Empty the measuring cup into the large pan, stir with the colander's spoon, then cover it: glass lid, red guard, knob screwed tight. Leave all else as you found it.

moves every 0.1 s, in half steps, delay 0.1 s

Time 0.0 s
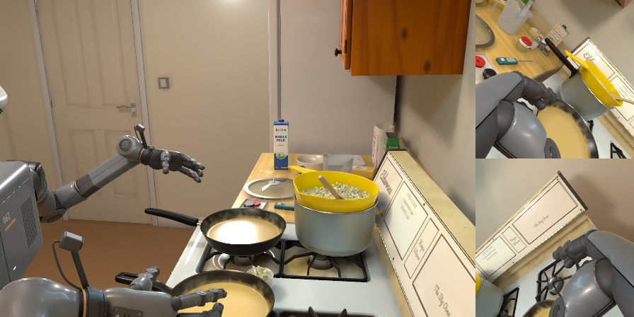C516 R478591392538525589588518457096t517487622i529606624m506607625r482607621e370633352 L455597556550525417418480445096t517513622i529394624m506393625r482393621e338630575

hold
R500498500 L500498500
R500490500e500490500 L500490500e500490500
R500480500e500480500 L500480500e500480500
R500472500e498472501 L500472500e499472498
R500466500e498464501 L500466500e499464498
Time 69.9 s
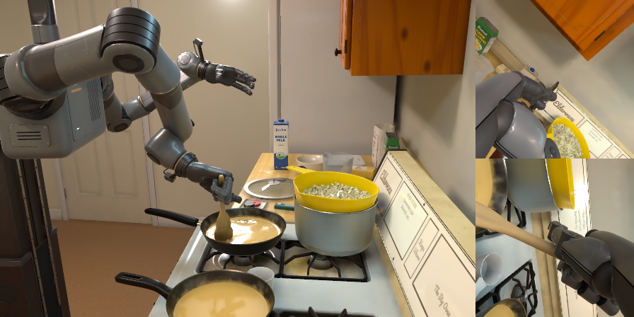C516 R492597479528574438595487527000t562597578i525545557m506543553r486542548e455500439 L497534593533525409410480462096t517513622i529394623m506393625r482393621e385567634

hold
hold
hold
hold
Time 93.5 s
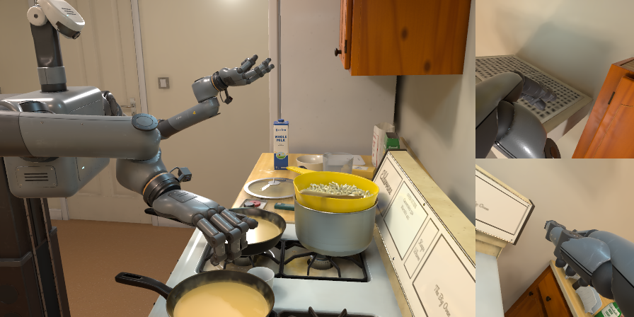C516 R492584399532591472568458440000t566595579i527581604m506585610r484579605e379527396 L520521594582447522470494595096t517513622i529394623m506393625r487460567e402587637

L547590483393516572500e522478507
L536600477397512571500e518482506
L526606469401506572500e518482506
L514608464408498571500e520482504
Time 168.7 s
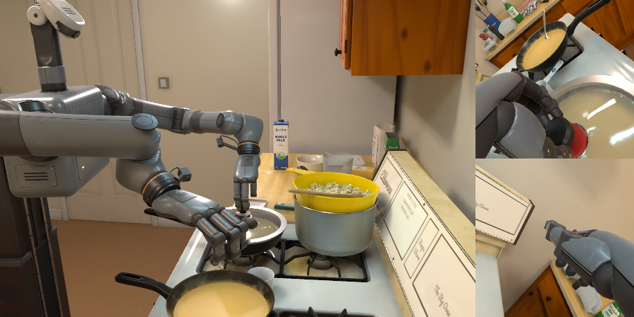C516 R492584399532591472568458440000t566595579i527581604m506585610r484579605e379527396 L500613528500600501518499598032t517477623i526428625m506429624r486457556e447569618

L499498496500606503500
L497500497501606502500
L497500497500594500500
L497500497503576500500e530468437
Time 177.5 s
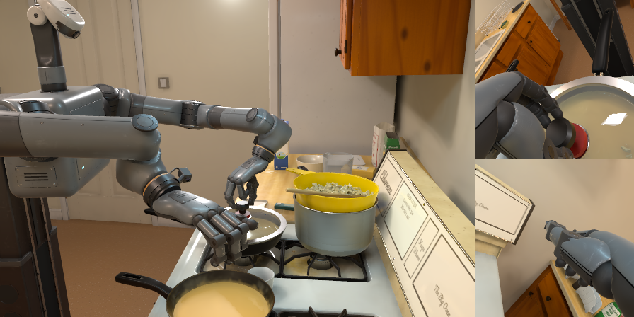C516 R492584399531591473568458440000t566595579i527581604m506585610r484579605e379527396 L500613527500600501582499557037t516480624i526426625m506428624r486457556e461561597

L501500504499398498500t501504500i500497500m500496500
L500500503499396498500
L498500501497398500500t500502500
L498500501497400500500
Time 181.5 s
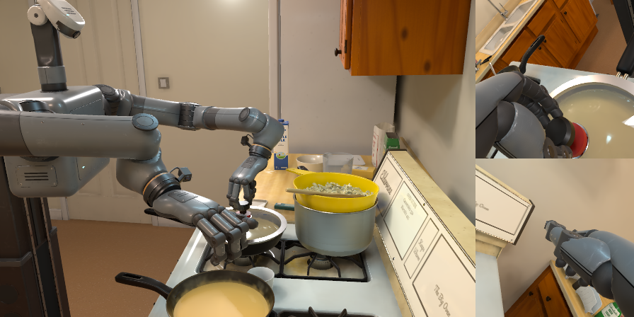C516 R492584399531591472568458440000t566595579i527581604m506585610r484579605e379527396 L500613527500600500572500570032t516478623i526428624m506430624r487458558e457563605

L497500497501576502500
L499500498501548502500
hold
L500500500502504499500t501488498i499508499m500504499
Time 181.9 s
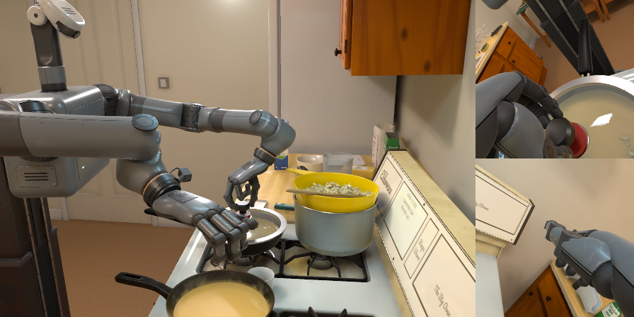C516 R492584399531591472568458440000t566595579i527581604m506585610r484579605e379527396 L500613527499600500595501530032t516478623i526428624m506430624r486458556e462562591

Lt500490498i500507499m500503499
hold
hold
Lm500504499
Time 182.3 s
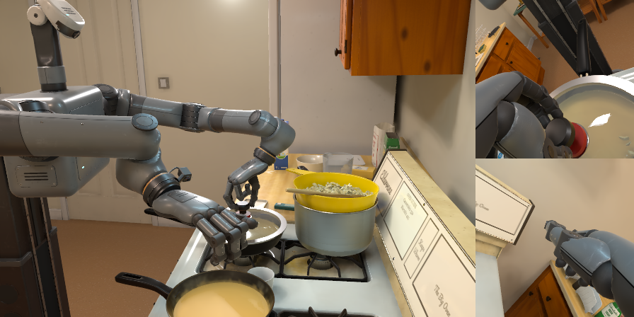C516 R492584399532591472568458440000t566595579i527581604m506585610r484579605e379527396 L500613527500600500596500529033t516478623i526428625m506429624r486458556e462562591

hold
Lt500494499i500504499m500502499
L498498501500498500500t500499500i500501500m500501500
L500498503500484500500t500501500i500499500m500499500e499496514
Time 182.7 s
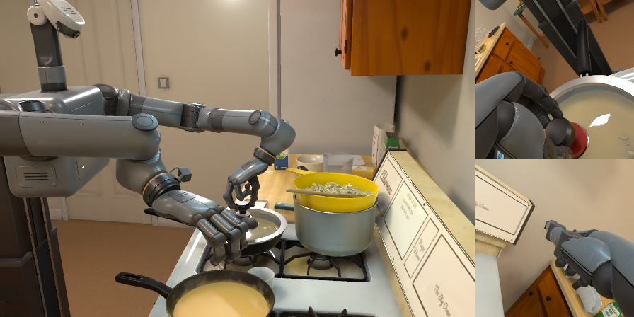C516 R492584399532591472568458440000t566595579i527581604m506585610r484579605e379527396 L500613527500600500596500530033t516478623i526428625m506429624r486458556e462562591

L501498502500458500500t500501500i500498500m500498500
L500498503500432500500t500502500i500498500m500498500
L498500504500412500500t500503500i500497500m500497500
L501500504499402498500t500504500i500497500m500497500e458504589
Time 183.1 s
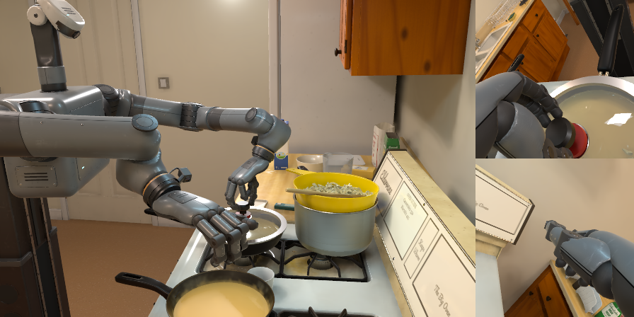C516 R492584399531591473568458440000t566595579i527581604m506585610r484579605e379527396 L500613527500600501577499564038t516481624i526426625m506427624r486458556e460562598

L500498503499398498500t501503500m500497500r500501504
L498498501497398500500r500501505
L500500500497400500500r500501505
L500502500499402498500r500501505
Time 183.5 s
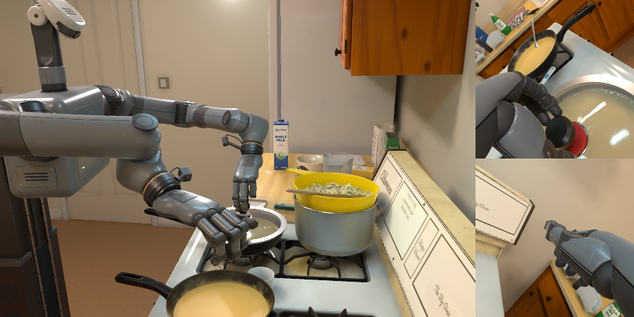C516 R492584399532591472568458440000t566595579i527581604m506585610r484579605e379527396 L500613528500600501511499599044t516484624i526423625m506424624r487459560e450563617

L497502500499404498500r500501505e459522535
L497500500499404498500e463552516
L498500501499402498500m500499500
L500500500499398498500r500500501
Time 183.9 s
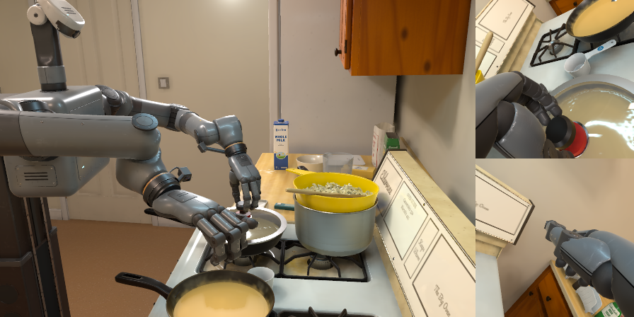C516 R492584399532591472568458440000t566595579i527581604m506585610r484579605e379527396 L500613528499600501441499581044t517484624i526423625m506424624r487460565e441567625

L500500497500396497500r500500501
L500498497500400497500
L499500498502414499500
L500500500502436499500
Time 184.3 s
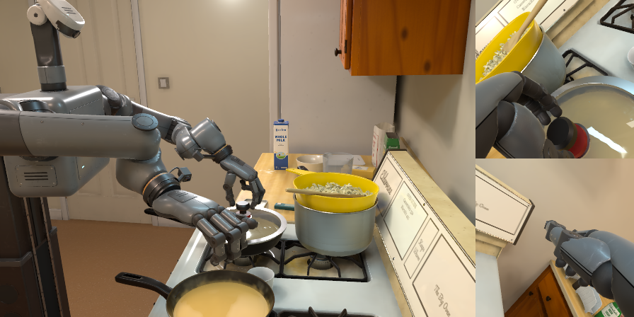C516 R492584399531591472568458440000t566595579i527581604m506585610r484579605e379527396 L500613528500600500402500519044t517484624i526423625m506423624r487460566e442578618

L500500500502466499500
hold
hold
L498500501500500500500
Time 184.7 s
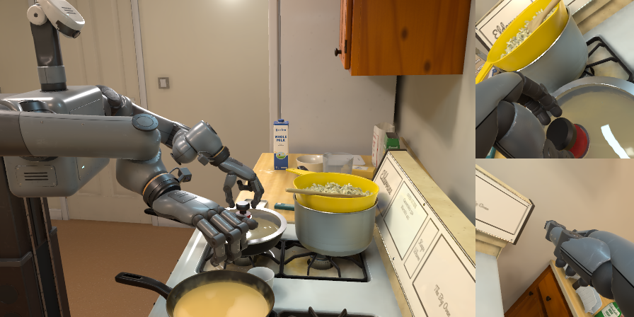C516 R492584399531591472568458440000t566595579i527581604m506585610r484579605e379527396 L500613527500600500400500497044t517484624i526423625m506423624r487460566e444582611

L500500500
hold
hold
Lt500498500i500502500m500501500
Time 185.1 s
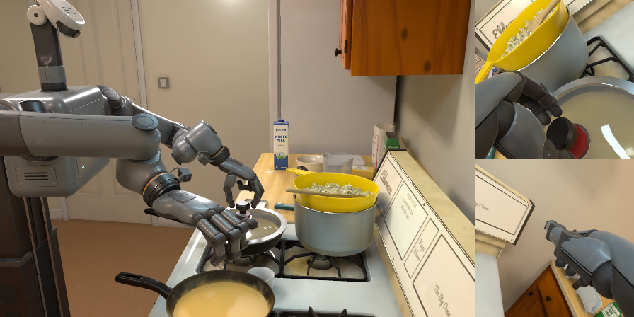C516 R492584399531591472568458440000t566595579i527581604m506585610r484579605e379527396 L500613527500600500400500497044t517484624i526423625m506423624r487460566e444582611

L500500500500502500500t500495500i500505500m500504500
L500500500500504500500t500495500
L498500501500510500500t500495500i499505500m500504501
L500500500500530500500t500501500i500504500m500504501
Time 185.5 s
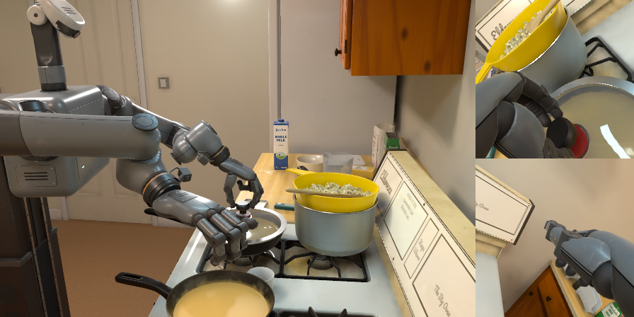C516 R492584399532591472568458440000t566595579i527581604m506585610r484579605e379527396 L500613527500600500400500499037t517481624i526427625m506426624r487460566e444582611

L501500502500554500500t500500499i500501500m500501500
L500502503501578502500t500494499i500503499m500501499r500500499
L500500500501596502500t501487498i500506499m500503498r500500497e485452550
L500500500500602500500t501484497i499509498m500506498
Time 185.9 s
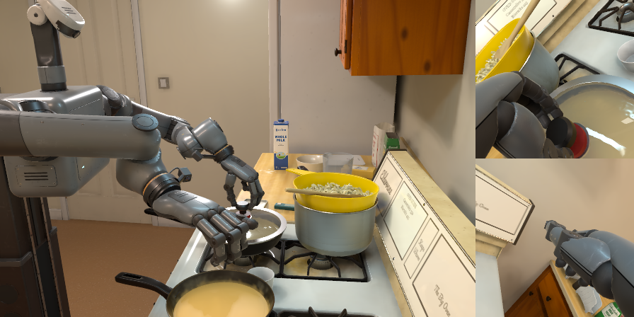C516 R492584399532591472568458440000t566595579i527581604m506585610r484579605e379527396 L500613527499600501411499545035t517479623i526427625m506429624r487460566e441578619

L501500502497604500500r500500497
L503498500498602501500t501486497i499511498m500506499r500500497
L503498500498600501500
L502498499498602501500r500500497
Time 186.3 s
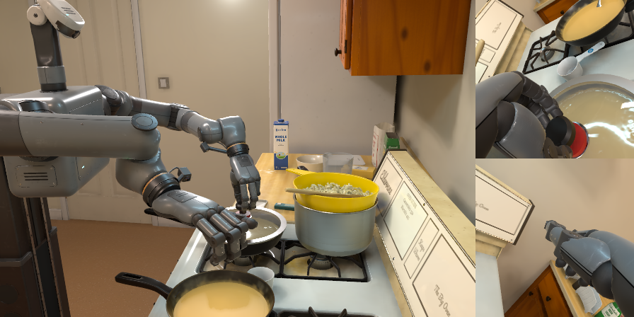C516 R492584399532591472568458440000t566595579i527581604m506585610r484579605e379527396 L500613528500600501467499595032t517478623i526428625m506430624r487460562e442567624

L500498497500604500500r500500497
L500498497500604500500
L497498497500604503500r500499498
L497498497501604502500
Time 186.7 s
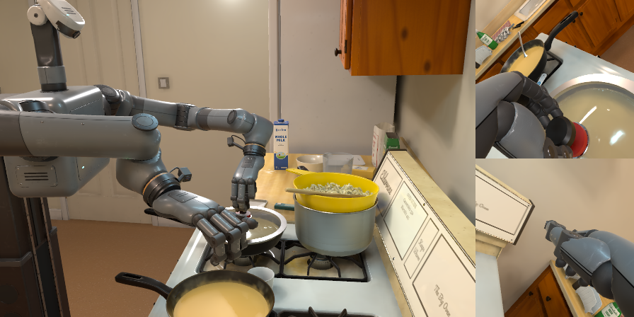C516 R492584399532591472568458440000t566595579i527581604m506585610r484579605e379527396 L500613527501600500543499590032t517478623i526428625m506430624r487460559e452565613

L499498498501602502500
L499498498501588502500r500499499
L499498498500570500500
L499498498500540500500
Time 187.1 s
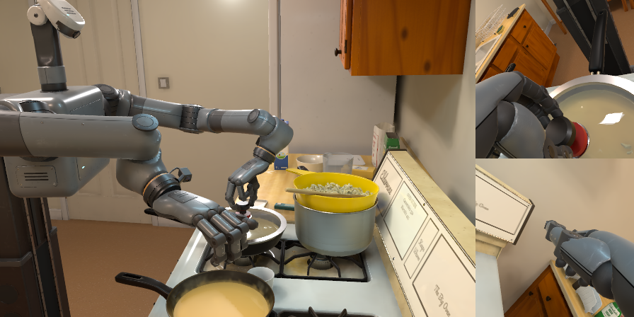C516 R492584399531591472568458440000t566595579i527581604m506585610r484579605e379527396 L500613527500600500591500541032t517478623i526428625m506430624r487458557e460564595

L498498501503514500500
L498498501
L498498501500500500500
hold
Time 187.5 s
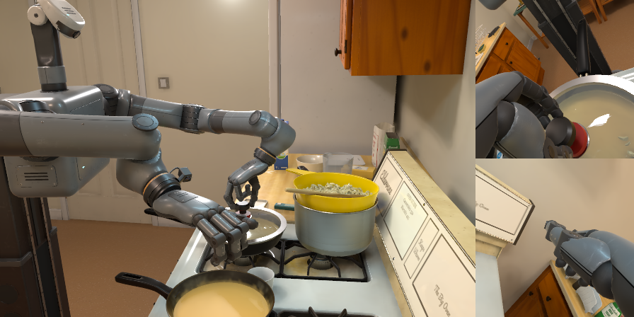C516 R492584399531591472568458440000t566595579i527581604m506585610r484579605e379527396 L500613527500600501596500529032t517478623i526428625m506430624r487458557e462563590

hold
hold
Lt501489498i499508499m500504499r500499499
L500496500500494500500t500496500i500503500m500501500r500500499e500494506
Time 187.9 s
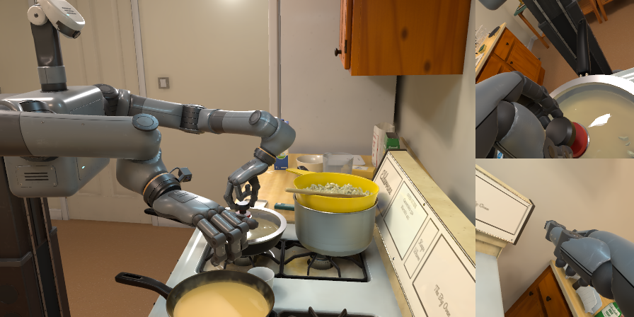C516 R492584399531591472568458440000t566595579i527581604m506585610r484579605e379527396 L500613527500600500596500529032t517478623i526428625m506430624r487458557e462563590

L500496503500470500500t500501500i500499500m500499500r500501500e492494531
L500498503500442500500t500501500i500499500m500499500r500501501
L500498503500418500500t501501500i500498500m500498500
L501498504499402498500t501502500i500497500m500498500
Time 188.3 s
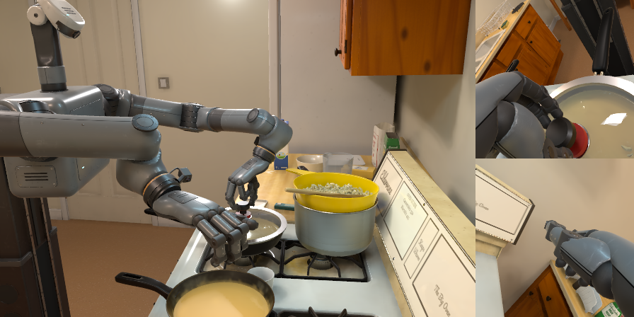C516 R492584399531591473568458440000t566595579i527581604m506585610r484579605e379527396 L500613527500600501582500557036t516480624i526426625m506429624r487458557e460563596

L500500503499398498500t501504500i500496500m500496500
L500500503500396500500t500503500e449500584
L498498501499396498500m500497500r500500501
L498500501499398498500r500501505
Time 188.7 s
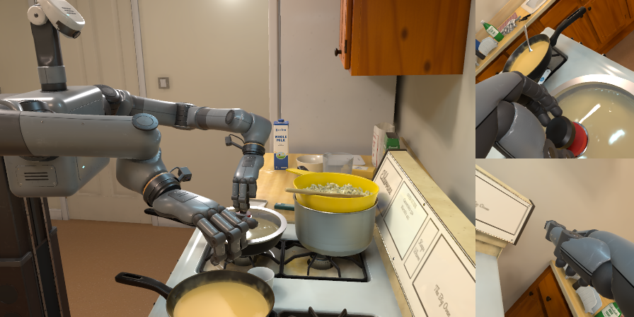C516 R492584399532591472568458440000t566595579i527581604m506585610r484579605e379527396 L501613528500600502517498598043t517483624i526423625m506425625r487458557e451565614

L497502500497400500500i500500499r500501505e454522542
L499500498497400500500m500499500r500501506
L499500498499398498500r500501505e474546507
L499500498500398497500
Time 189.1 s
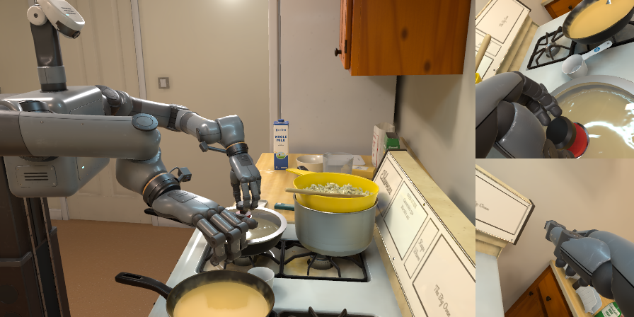C516 R492584399531591472568458440000t566595579i527581604m506585610r484579605e379527396 L500613528499600501444499583044t517483624i526423624m506423625r487460564e442568624

L499502498500398497500r500500502
L500500500500398497500
L500500500500410497500
L499500498502430499500e526518451
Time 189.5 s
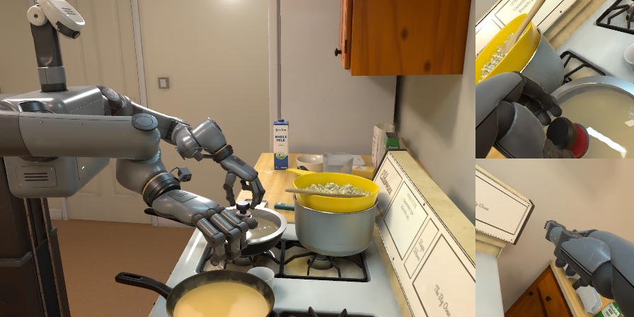C516 R492584399531591472568458440000t566595579i527581604m506585610r484579605e379527396 L500613528500600500402500522044t517483624i526423624m506423625r487460566e441579618

L500500500502460499500
L500500500
hold
L500500500500500500500
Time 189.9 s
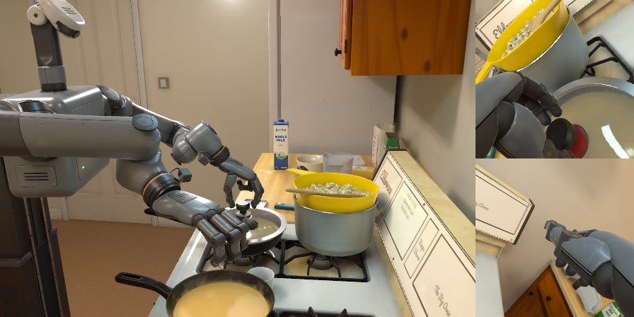C516 R492584399531591472568458440000t566595579i527581604m506585610r484579605e379527396 L500613528500600500400500497044t517483624i526423624m506423625r487460566e445581612

L500500500
hold
hold
hold
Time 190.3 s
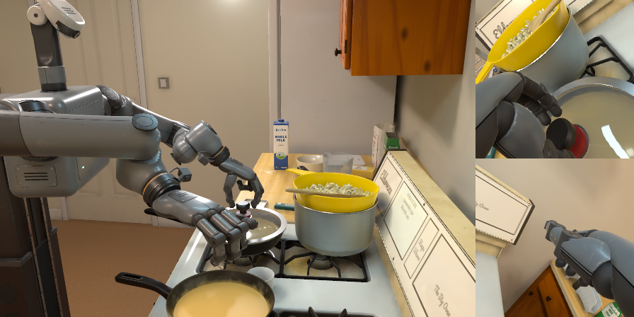C516 R492584399531591472568458440000t566595579i527581604m506585610r484579605e379527396 L500613528500600500400500496044t517483624i526423624m506423625r487460566e445581612

Lt500497500i500502500m500503500
L500500500500502500500t500495500i500504500m500505500
L500500500500504500500t500495500i500504500m500505500
L500500500500510500500t500499500i500504500m500505500
